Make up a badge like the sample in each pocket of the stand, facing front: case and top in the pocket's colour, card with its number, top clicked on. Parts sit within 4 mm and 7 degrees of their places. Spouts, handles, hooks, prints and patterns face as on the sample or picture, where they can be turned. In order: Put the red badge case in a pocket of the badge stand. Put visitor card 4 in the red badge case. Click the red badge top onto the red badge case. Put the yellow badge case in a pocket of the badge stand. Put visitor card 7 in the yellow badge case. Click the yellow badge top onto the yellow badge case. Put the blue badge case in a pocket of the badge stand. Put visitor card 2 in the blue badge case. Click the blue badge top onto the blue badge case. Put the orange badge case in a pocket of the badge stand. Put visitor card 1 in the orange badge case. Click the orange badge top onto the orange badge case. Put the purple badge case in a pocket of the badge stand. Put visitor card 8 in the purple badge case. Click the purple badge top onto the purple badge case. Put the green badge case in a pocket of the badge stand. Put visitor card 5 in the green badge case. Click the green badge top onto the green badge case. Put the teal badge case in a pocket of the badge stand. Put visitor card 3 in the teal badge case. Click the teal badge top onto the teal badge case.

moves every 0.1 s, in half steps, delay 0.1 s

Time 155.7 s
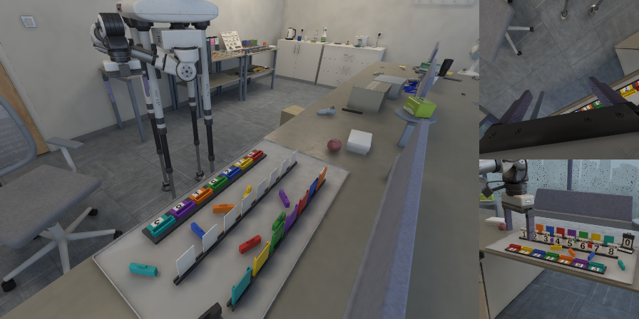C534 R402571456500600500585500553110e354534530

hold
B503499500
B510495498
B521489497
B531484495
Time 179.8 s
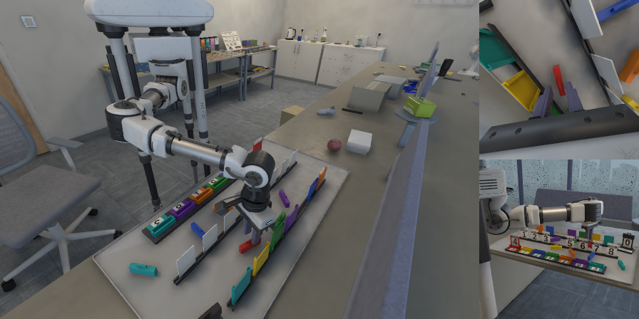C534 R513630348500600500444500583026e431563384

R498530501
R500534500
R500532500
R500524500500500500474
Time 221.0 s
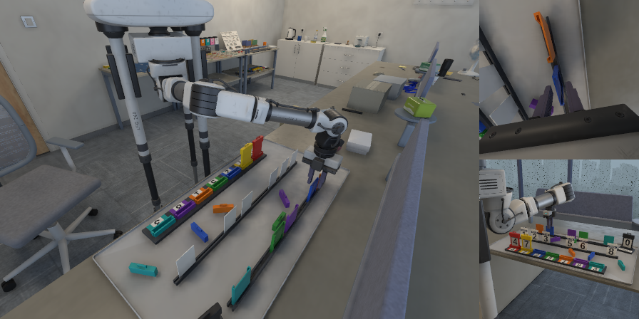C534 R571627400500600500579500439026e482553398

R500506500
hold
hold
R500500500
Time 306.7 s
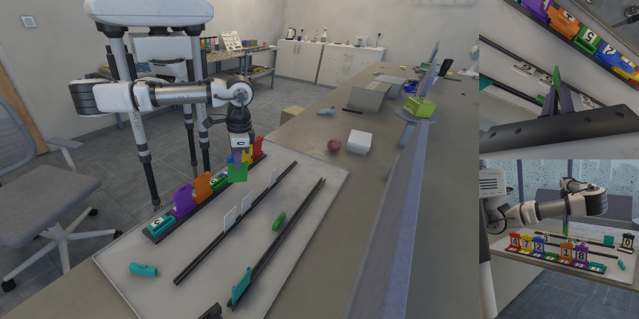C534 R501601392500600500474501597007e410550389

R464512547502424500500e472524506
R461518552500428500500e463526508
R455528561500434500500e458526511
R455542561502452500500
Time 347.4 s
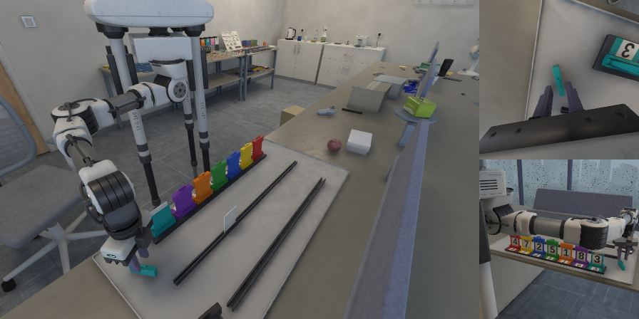C534 R444630329500600500516500599026e386570398

R498530501
R498534501
R500530500
R500524500500500500474
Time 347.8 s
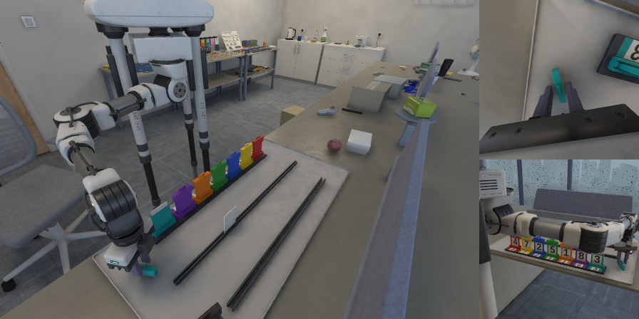C534 R444637329500600500516500599026e386574399

R500514500
R500506500
hold
hold
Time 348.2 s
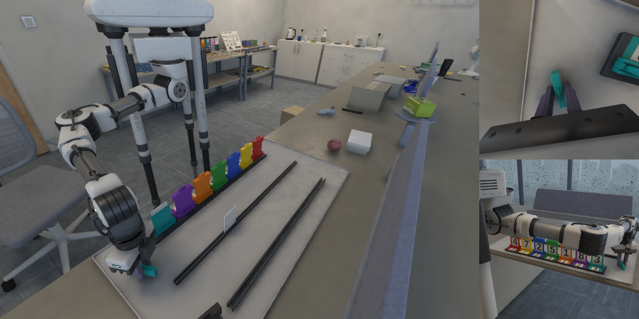C534 R444639329500600500516500599014e386575399

hold
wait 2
R500488500e500486498
R500472502500496500500
R500450508500484500500
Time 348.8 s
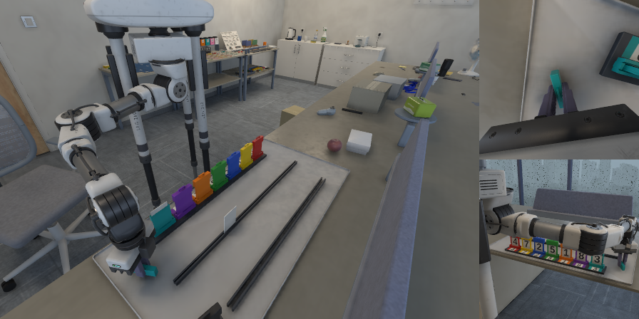C534 R444637329500600500516500599013e386573399

R502434519502468500500
R504426534502448500500e481462512
R509430549500432498500
R508438560500426500500e473468520
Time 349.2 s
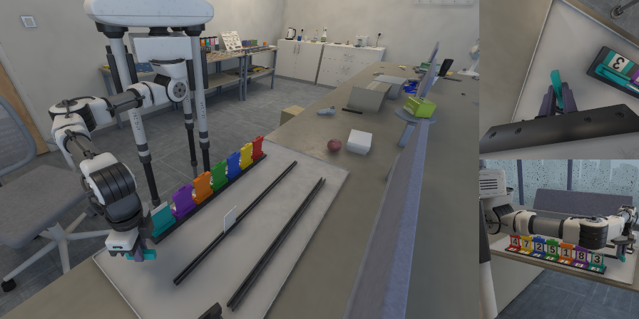C534 R445623335500600500486500599013e382566401

R509446566502424500500e472474522
R510452572502424500500e472478524
R511460577502428499500e469482528
R510470578502448499500
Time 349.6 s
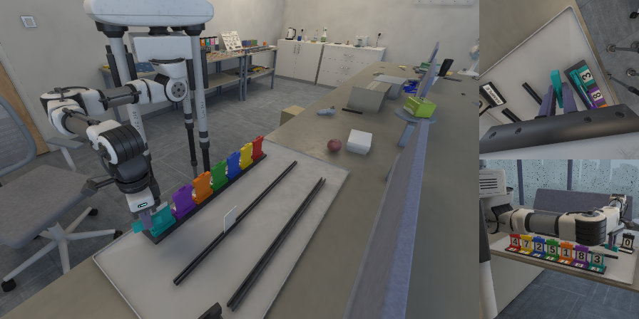C534 R447612350500600499434500575013e375561407

R511482575502472500500
R507502549500488500500
R504516519
R501516504
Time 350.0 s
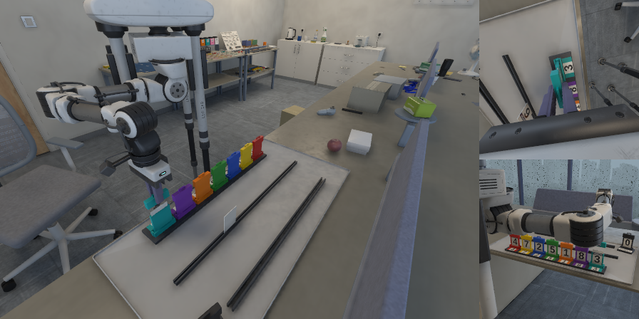C534 R448610363500600499420500561013e372561410

hold
hold
hold
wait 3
R499508498
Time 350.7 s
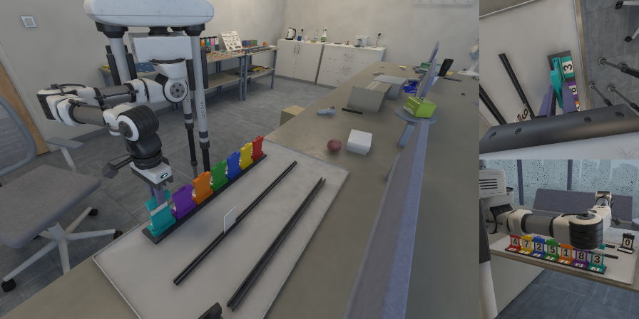C534 R449611363500600500421500561013e372561410

R495516495
R497520495500498498500
R499522498
R500526500e496506499
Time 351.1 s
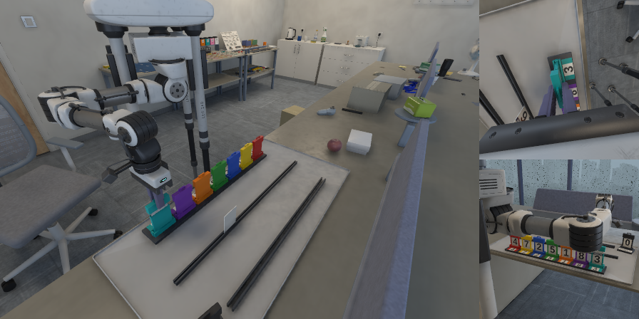C534 R448615362501600500420501560013e371564410

R500526500
R500524500
R500524500
R500526500
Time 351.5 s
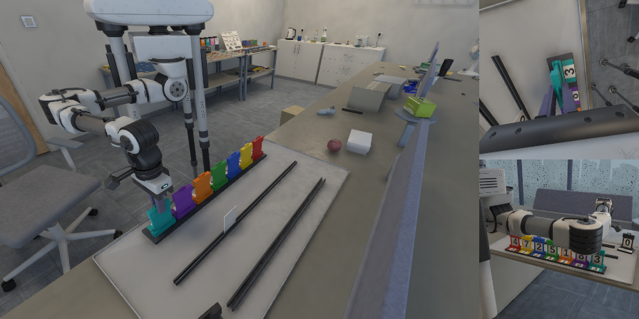C534 R448619362501600499420501560013e371565411

R500532500
R500532500
R500530500
R500514500
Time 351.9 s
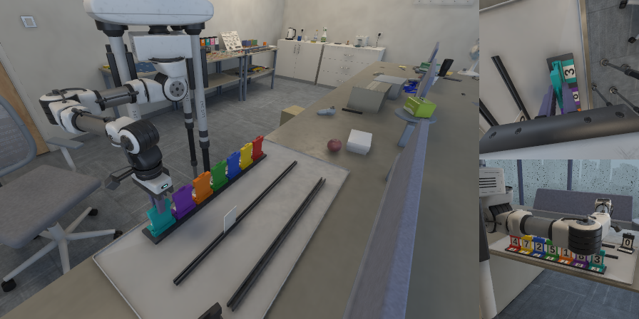C534 R448619362501600499420501560013e371566411

R500498500
R502486500
R502476500
R501478502
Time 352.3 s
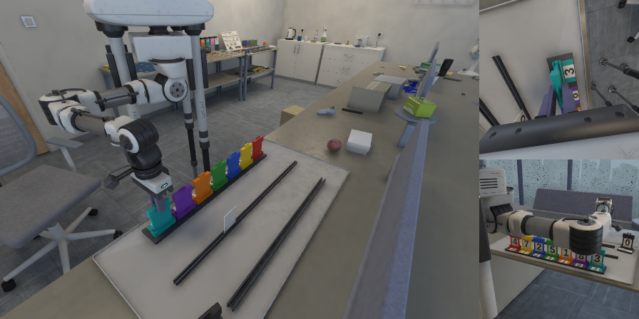C534 R448616362500600500420501560013e371565410

R501490502
hold
hold
hold
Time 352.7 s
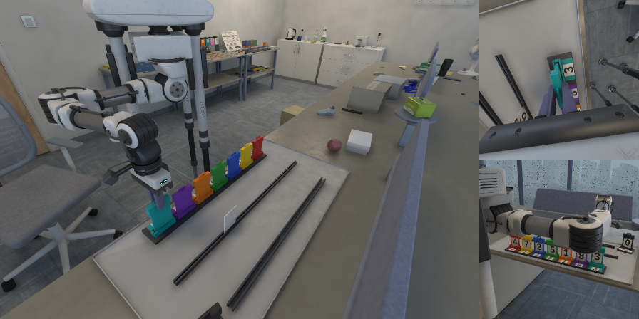C534 R448615362501600500420501560013e371564410

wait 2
R500506498
R500514498
R500518500e500504500
R500518500e496502499
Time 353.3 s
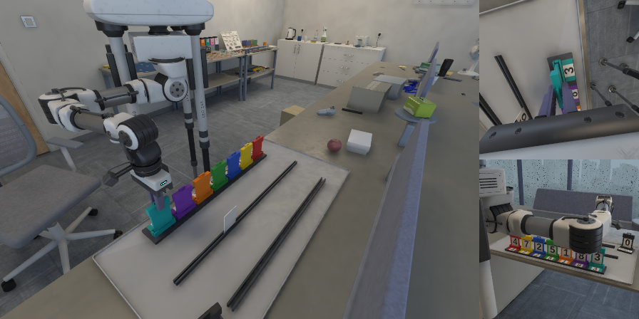C534 R448617362500600500420500560013e371565410

R500512500
R500508500500502500513
hold
hold
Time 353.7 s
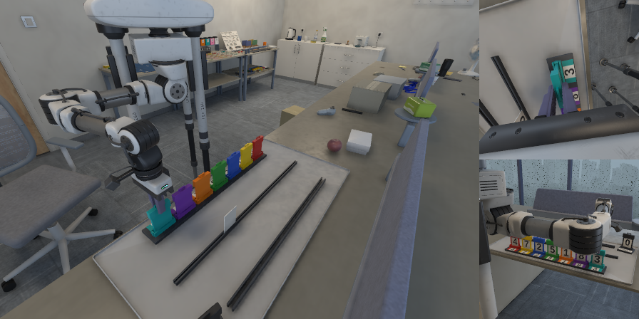C534 R448619362500600499421500561013e371565410

R500504500500500498500
hold
hold
hold
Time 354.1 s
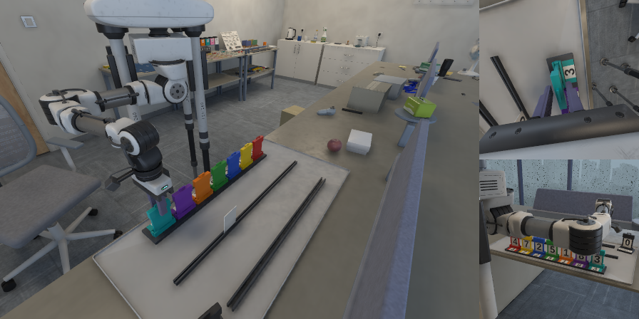C534 R448619362501600500421501561026e371565411

hold
R500490500
R500478500
R500464500
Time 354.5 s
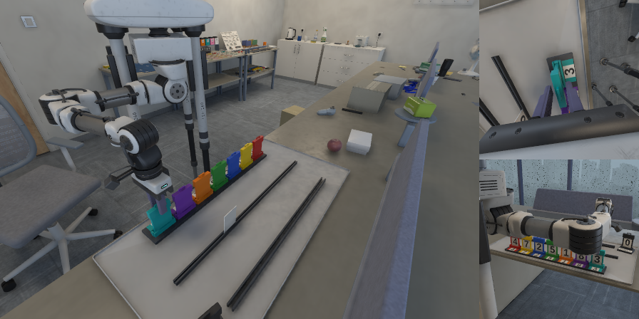C534 R448617362501600500421501561026e371564411

R498452500
R490442508
R477440517e483466521
R455448535
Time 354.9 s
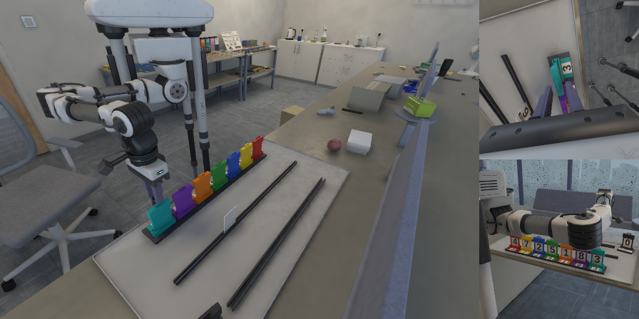C534 R445605364501600499421501561026e369559413

R439458547
R435472548
R442484544e459496560
R460494532
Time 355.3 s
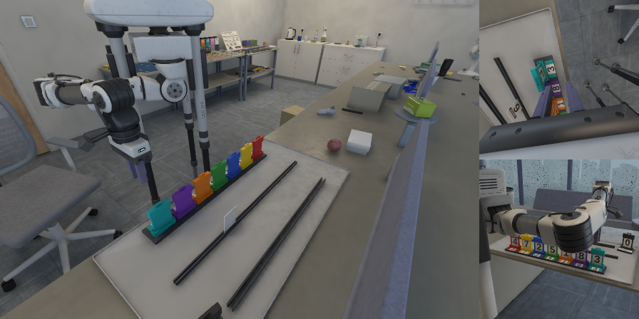C534 R432599374501600499421501561026e359557426

R477496519
R489500510
hold
hold
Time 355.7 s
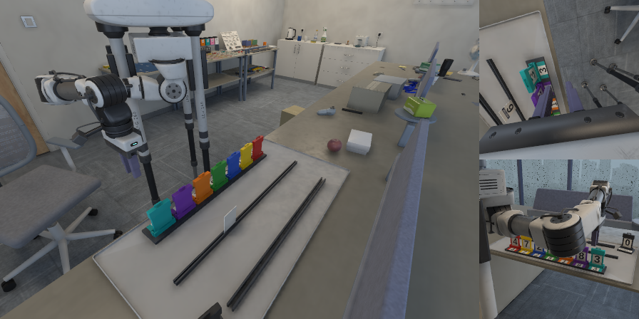C534 R429598376501600499420501561026e357557430

hold
hold
hold
hold
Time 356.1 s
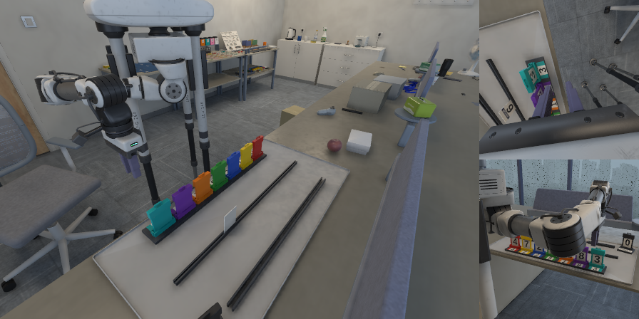C534 R429598376501600500421501561026e357557429

hold
hold
hold
hold
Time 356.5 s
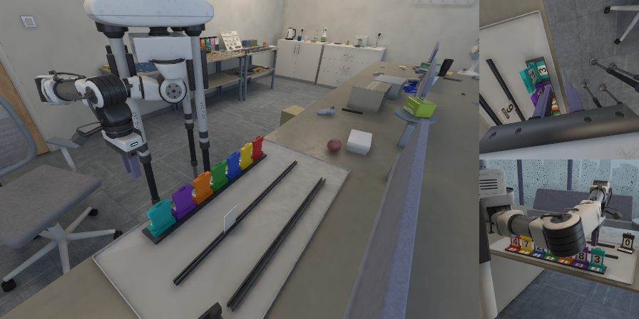C534 R429598376501600500421501561026e357557429

done
